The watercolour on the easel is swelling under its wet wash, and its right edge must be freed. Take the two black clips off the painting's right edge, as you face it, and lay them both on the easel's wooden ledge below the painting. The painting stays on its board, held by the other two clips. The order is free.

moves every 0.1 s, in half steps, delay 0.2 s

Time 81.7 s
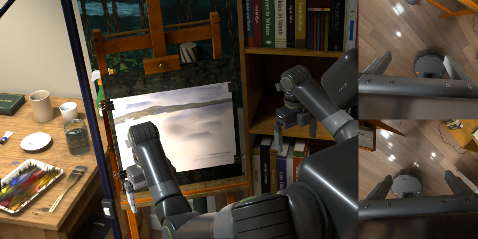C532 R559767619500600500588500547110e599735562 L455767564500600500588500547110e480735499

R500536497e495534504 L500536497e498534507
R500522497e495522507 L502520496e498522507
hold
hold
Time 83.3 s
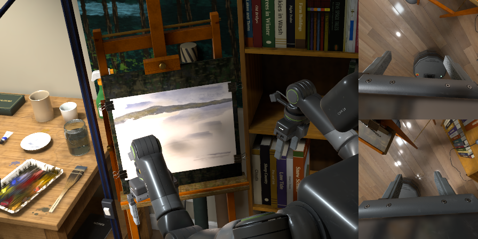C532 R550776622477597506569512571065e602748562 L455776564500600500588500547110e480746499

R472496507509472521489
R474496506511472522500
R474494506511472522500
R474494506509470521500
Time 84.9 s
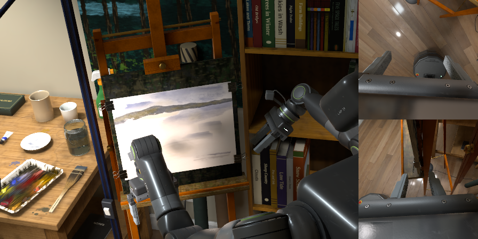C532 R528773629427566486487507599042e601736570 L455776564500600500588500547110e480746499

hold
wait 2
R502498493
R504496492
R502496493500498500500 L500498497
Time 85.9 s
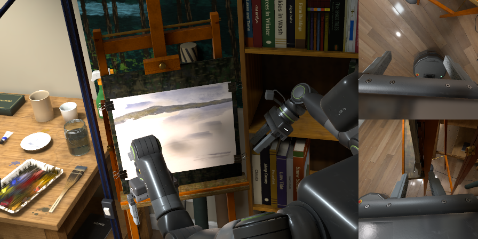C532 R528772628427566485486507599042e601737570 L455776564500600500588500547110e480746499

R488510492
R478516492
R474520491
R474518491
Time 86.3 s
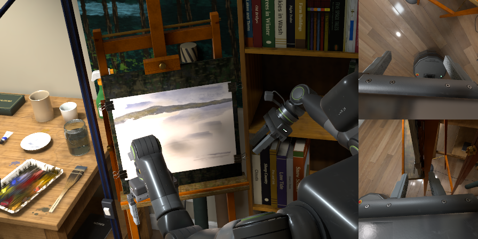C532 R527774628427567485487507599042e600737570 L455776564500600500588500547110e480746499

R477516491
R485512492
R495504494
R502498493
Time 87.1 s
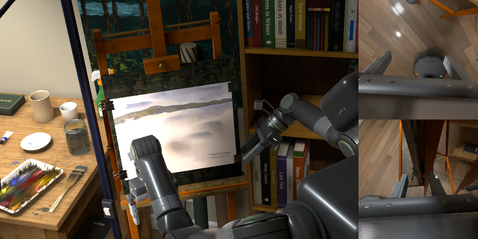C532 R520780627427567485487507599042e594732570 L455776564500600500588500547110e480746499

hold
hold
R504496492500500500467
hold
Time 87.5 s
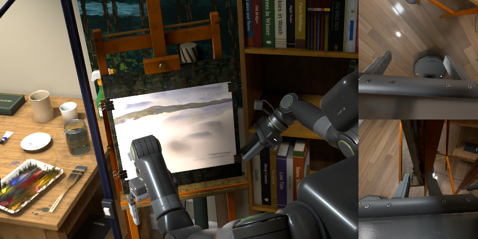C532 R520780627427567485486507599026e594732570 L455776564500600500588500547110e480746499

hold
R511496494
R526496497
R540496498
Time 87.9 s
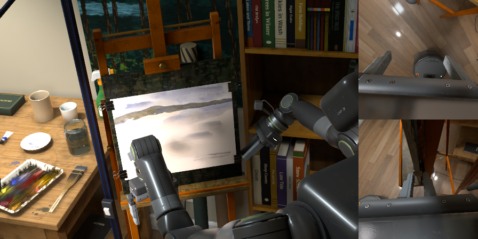C532 R520780627427567485486507599018e594733570 L455776564500600500588500547110e480746499

R543496498
R534496497
R519496497
hold
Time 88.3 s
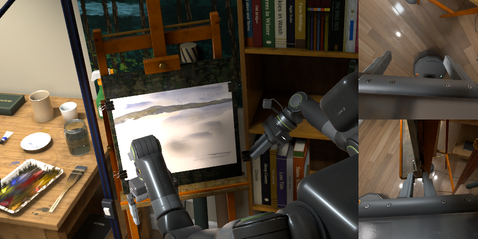C532 R528780628427567485487507599018e600737569 L455776564500600500588500547110e480746499

hold
hold
hold
hold
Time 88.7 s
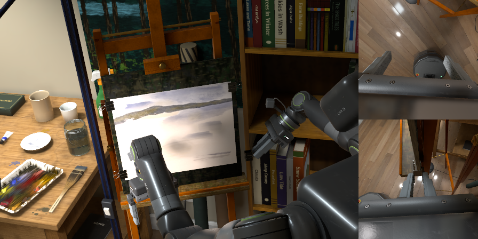C532 R528780628427567485487507599018e601737570 L455776564500600500588500547110e480746499

R502496493
R502496493
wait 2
R503496479502510499500
R505494459500520497500
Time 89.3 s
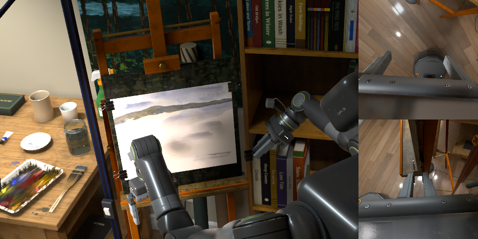C532 R528780628427567485487507599018e601737569 L455776564500600500588500547110e480746499

R507494442500526497500
R506492435500532497500
R496496439500534497500
R483498449500534497500
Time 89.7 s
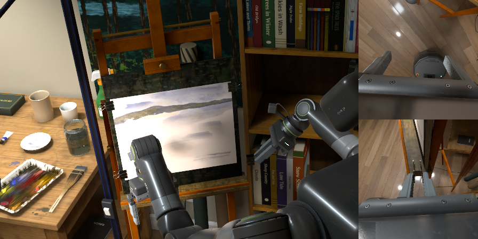C532 R530779617427569500506507600018e608756556 L455776564500600500588500547110e480746499

R466500463499536496500
R455504475499536496500
R443506485501536494500
R434508493501536494500
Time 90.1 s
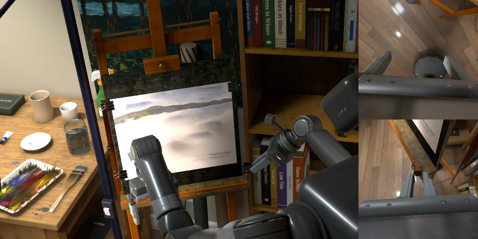C532 R524779609431571517530507595018e604764545 L455776564500600500588500547110e480746499

R431508495499536496500
R431508495499536496500
R435506494501534494500
R441506495502532496500
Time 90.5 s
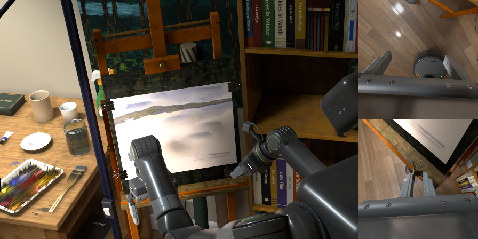C532 R510781608441573534555506583018e588763535 L455776564500600500588500547110e480746499

R453510497500526497500
R466514503500518497500
R475520508500510500500
R483526511500506500500
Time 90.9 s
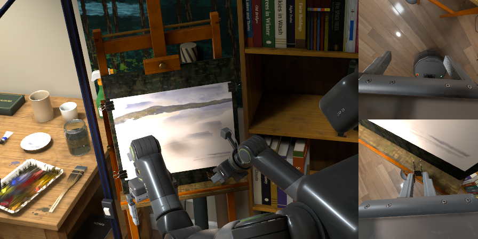C532 R496784608453575546573504568018e573756531 L455776564500600500588500547110e480746499

R489528515
R493526514500500500524
R498514507
hold
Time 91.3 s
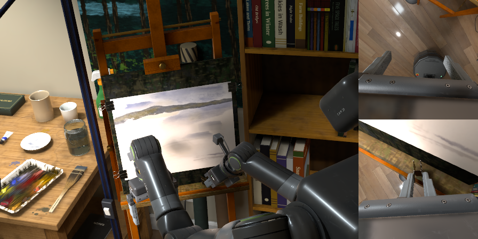C532 R492790611454575548575503566018e572753533 L455776564500600500588500547110e480746499

hold
hold
R503498497
hold
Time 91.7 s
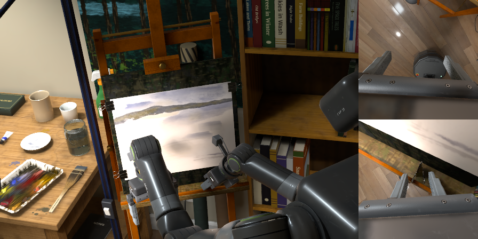C532 R492791611454575547575504566042e571753535 L455776564500600500588500547110e480746499

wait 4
R504498502
hold
hold
hold
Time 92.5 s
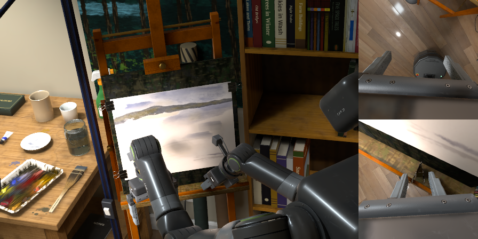C532 R492791612454575548575504566042e571752535 L455776564500600500588500547110e480746499

R513478484
R522456474
R531434469501494502500
R541420474501488502500
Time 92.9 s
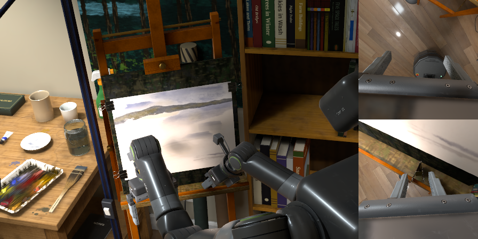C532 R494787609454575547575504566042e572755532 L455776564500600500588500547110e480746499

R548416489500478503500
R552416506501470504500
R554416518501466504500
R552416519501466504500
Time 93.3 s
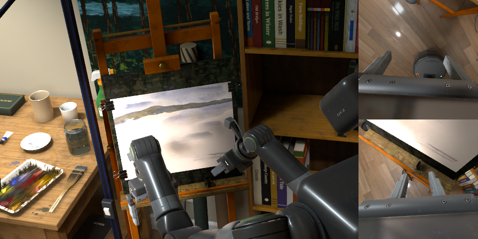C532 R503769606446574540564505577042e578758534 L455776563500600500588500547110e480746499

R554414518501464504500
R552412516499464506500
R554414515499466506500
R552416516502466506500
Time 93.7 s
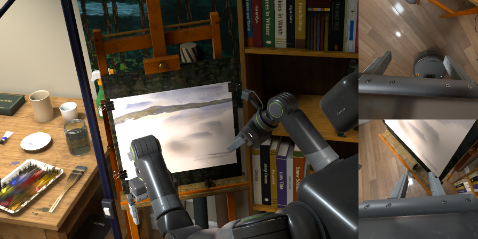C532 R514751610434571525541506591042e590753551 L455776564500600500588500547110e480746499

R548416520502464506500
R541414528499464506500
R532414538498466504500
R521418545500470503500
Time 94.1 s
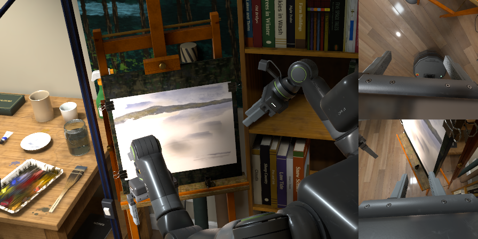C532 R524735615428569509518506598042e599745564 L455776564500600500588500547110e480746499

R509424552500472503500
R500432557500474503500
R497446547501482502500
R497464531501490502500
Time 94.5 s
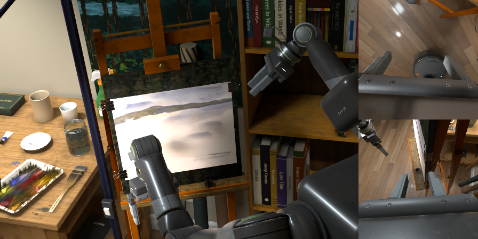C532 R528718626426567491495507600042e602723577 L455776564500600500588500547110e480746499

R499482514501494502500
hold
hold
hold
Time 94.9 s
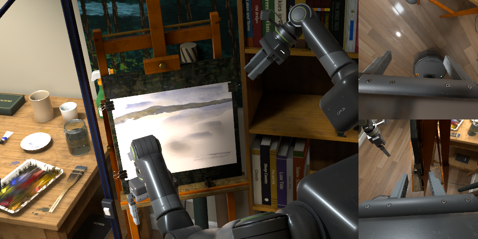C532 R527711633427566485486507599042e598705581 L455776564500600500588500547110e480746499

hold
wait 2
R499500493
hold
hold
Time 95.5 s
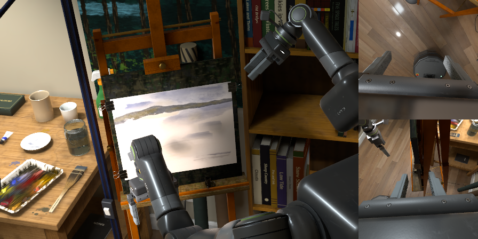C532 R527711633427566486487507599042e598706581 L455776564500600500588500547110e480746499

R501498494
hold
R496502493
R482516491
R471526490
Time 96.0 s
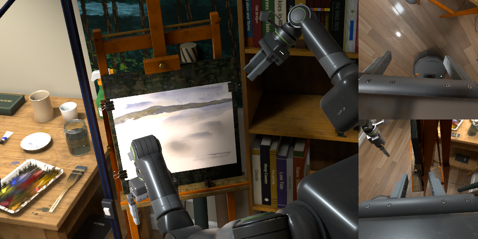C532 R526712633427566486487506599042e598706581 L455776564500600500588500547110e480746499

R468530490
R475524492
R489510493
hold
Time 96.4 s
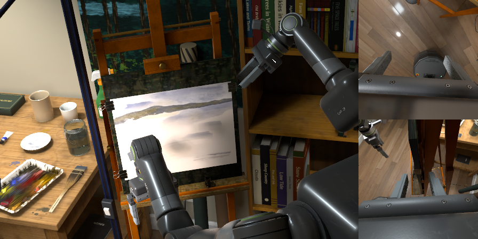C532 R519718631427566486487507599042e594708579 L455776564500600500588500547110e480746499

hold
R503498495499500498460
R503498495499500498460
R502498496500500500460
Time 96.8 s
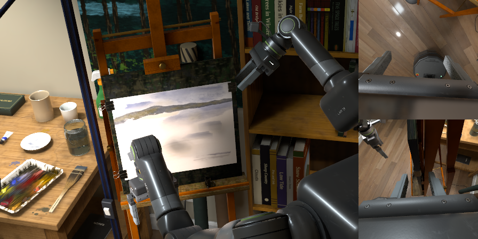C532 R519718631427567486487507599042e593708579 L455776564500600500588500547110e480746499

hold
R503498495500500500473
hold
R509498495
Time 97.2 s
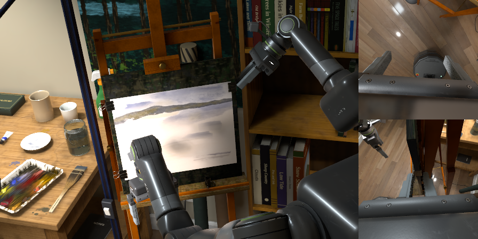C532 R519718631427567485487507599019e593708579 L455776564500600500588500547110e480746499

R524498498
R538498499
R541498500
R534498500
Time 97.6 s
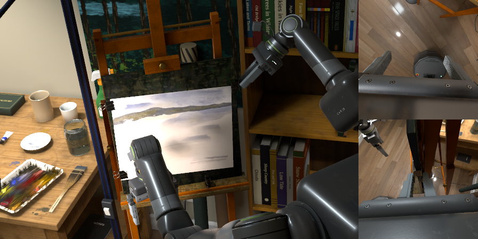C532 R523718632427567485487507599018e596710580 L455776564500600500588500547110e480746499

R517498499
R505498496
hold
hold
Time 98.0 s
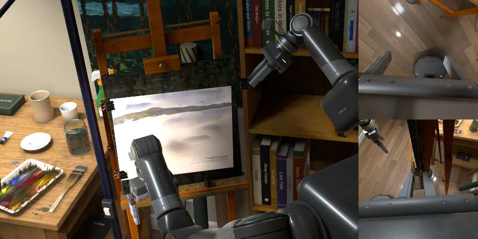C532 R528718633427567485487507599018e599711580 L455776564500600500588500547110e480746499

R504508473502508499500
R506520451502518499500
R506534432500524497500
R504544421500528497500
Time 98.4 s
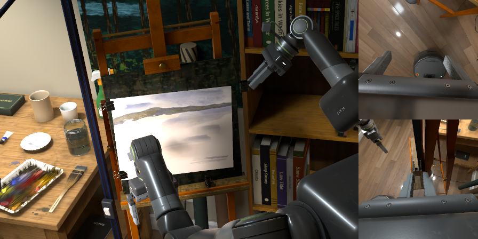C532 R528720629427568489491507599018e600714580 L455776564500600500588500547110e480746499

R497556427499532496500
R490566441499534496500
R481576458499534496500
R474582472499534496500
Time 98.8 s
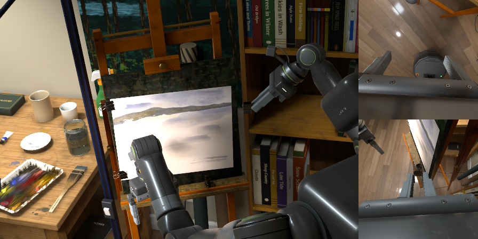C532 R528730614428569506514506599018e604738570 L455776564500600500588500547110e480746499

R470586486499534496500
R468590493499534496500
R468592496499534496500
R467590498501534494500
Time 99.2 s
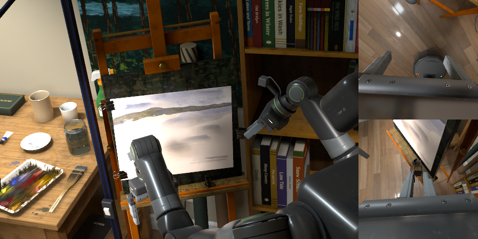C532 R521752610436572525543507590018e594756550 L455776564500600500588500547110e480746499

R467590498501534494500
R469588497500534497500
R475576498500528497500
R482560500500522497500
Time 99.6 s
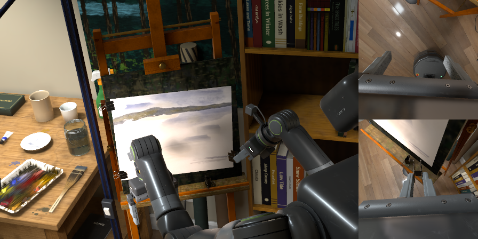C532 R514770609445574538562505578018e587761538 L455776564500600500588500547110e480746499

R487544503502516499500
R491538505502510499500
R491534508500506500500
R491532510
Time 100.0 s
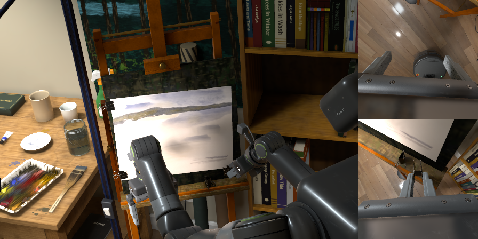C532 R510783610453575547573504568018e582762530 L455776564500600500588500547110e480746499

R492528515
R493524514500500500524
R498514507
hold
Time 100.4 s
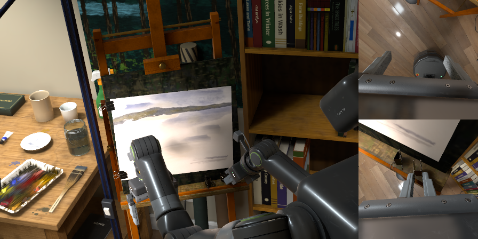C532 R507791613454575547575504566018e581761532 L455776564500600500588500547110e480746499

hold
hold
hold
hold
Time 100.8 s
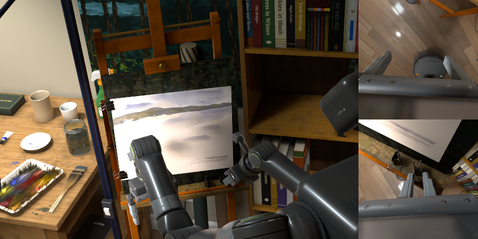C532 R507791613454575547575504566018e581760533 L455776564500600500588500547110e480746499

hold
hold
hold
hold
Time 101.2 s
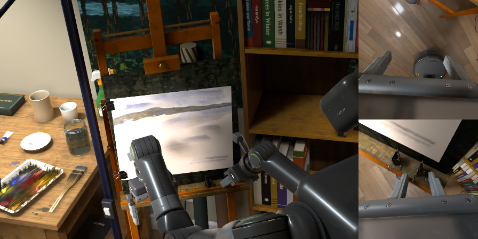C532 R507791613454575547575504566042e581760533 L455776564500600500588500547110e480746499

hold
hold
hold
R503496500
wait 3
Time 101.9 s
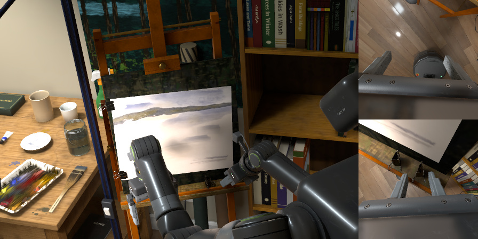C532 R507791614454575547575504566042e581760533 L455776564500600500588500547110e480746499

R515480490
R527460480
R540444470
R546432464
R547428463
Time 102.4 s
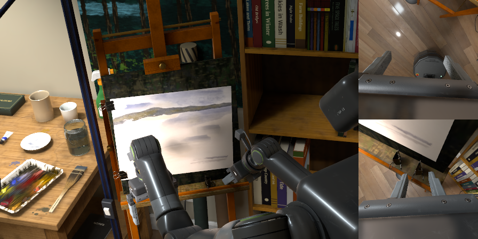C532 R509787612454575547575504566042e582762531 L455776564500600500588500547110e480746499

R547430466
R538446474
R527464480
R514480488
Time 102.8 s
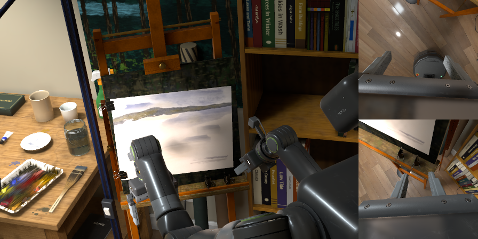C532 R519772604454575548575504566042e583765526 L455776564500600500588500547110e480746499

R505492496
hold
hold
hold
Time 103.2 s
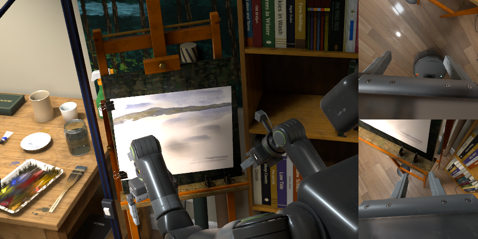C532 R523767602454575547575504566042e584766525 L455776564500600500588500547110e480746499

hold
hold
hold
hold
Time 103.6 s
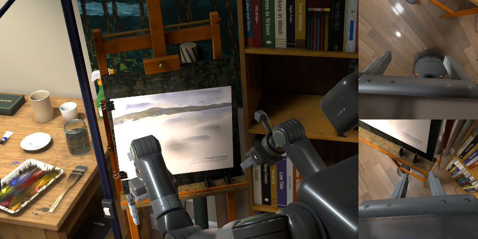C532 R523767602454575547575504566042e584765525 L455776564500600500588500547110e480746499

hold
hold
hold
hold
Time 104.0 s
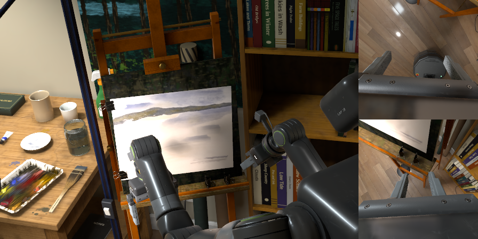C532 R522767602454575547575504566042e584765525 L455776564500600500588500547110e480746499

done
